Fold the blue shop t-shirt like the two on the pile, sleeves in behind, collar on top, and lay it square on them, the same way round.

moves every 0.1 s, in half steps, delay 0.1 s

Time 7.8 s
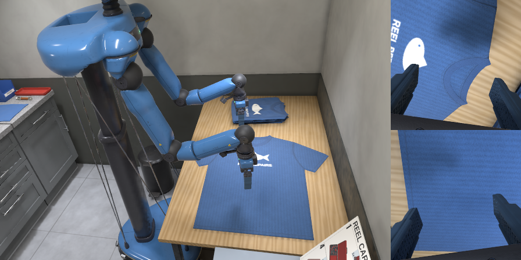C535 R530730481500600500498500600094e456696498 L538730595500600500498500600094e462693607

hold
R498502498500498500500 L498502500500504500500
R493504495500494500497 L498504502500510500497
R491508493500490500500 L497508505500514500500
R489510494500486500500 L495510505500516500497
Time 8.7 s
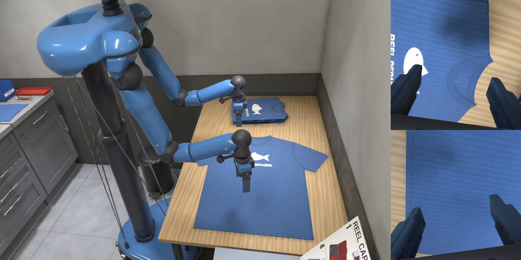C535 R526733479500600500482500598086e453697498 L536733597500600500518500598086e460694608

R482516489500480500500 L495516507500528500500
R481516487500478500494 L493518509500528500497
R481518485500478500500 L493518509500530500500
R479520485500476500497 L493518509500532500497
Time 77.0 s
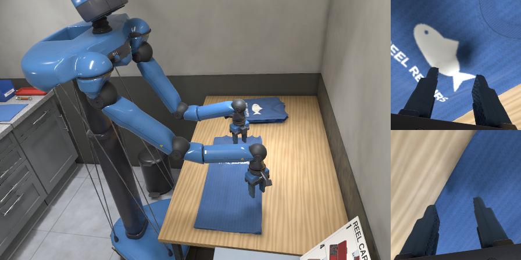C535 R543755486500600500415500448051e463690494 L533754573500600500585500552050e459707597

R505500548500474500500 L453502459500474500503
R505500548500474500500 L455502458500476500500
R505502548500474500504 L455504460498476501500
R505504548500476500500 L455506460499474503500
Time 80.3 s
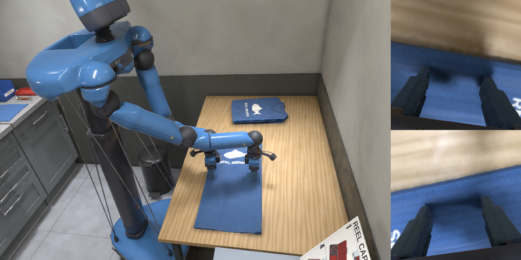C535 R547770527500600500480500402065e470691514 L495770537500600500520500598066e437722592

hold
R500500500
hold
hold
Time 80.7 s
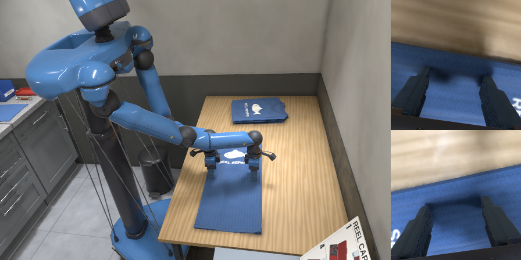C535 R546770527500600500480500402065e470691514 L494770537500600500520500598066e437722592

hold
hold
R500502500 L500502500
R502504499 L500504500
R502508499 L502508499500500500497
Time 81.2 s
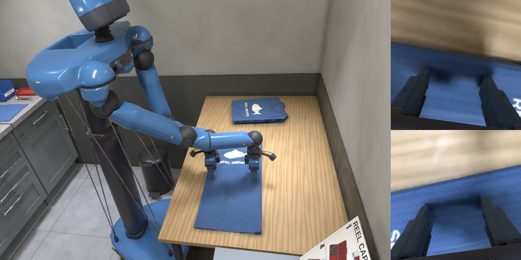C535 R546771527500600500480500402065e470690514 L494771537500600500520500598066e437722592

R502510499 L501512497
R501512497 L501512497
R503512497 L499510498
R502508499 L500508500
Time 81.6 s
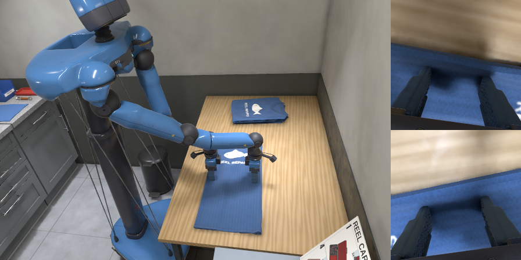C535 R547773527500600500480500402065e472688514 L495773537500600500520500598063e437722592

R502504499 L500506500
L500504500
L500502500500500500503
L500502500500500500503
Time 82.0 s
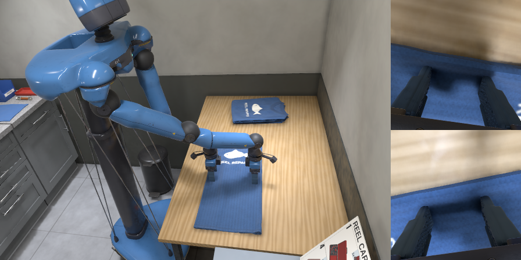C535 R547774527500600500480500402065e474686514 L495774537500600500520500598063e437722592

L500502500500500500503
R500502500
L500502500500500500497
hold
hold
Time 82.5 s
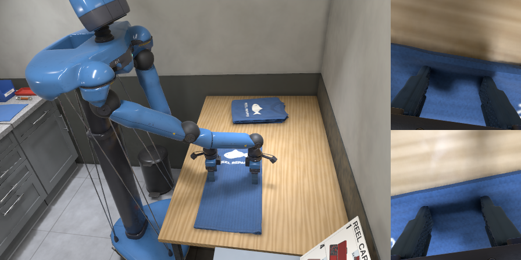C535 R547774527500600500480500402065e474685514 L495774537500600500520500598065e437722592

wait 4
L500502500500500500503
hold
hold
R500504500 L500502500500500500497
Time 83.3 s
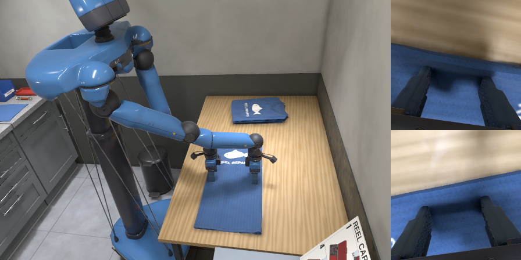C535 R547774527500600500480500402065e474685514 L495774537500600500520500598066e437722592

R500506500500500500493 L500504500500500500490
L500506500500500500490
R499504498500500500493 L500504500501500502490
hold
